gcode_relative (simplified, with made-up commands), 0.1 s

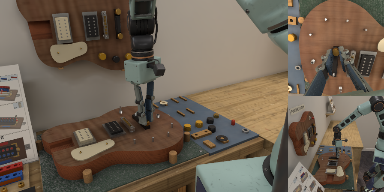R 433 204 94, 0 0 -100, -63 77 -1, 18. Base. Camera -209 281 412, 93 -11 -36, -13 -99 -5

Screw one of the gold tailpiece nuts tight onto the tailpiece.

G91 G1 X0.0 Y0.0 Z0.0 A0.0 B0.0 C0.0 S32.7
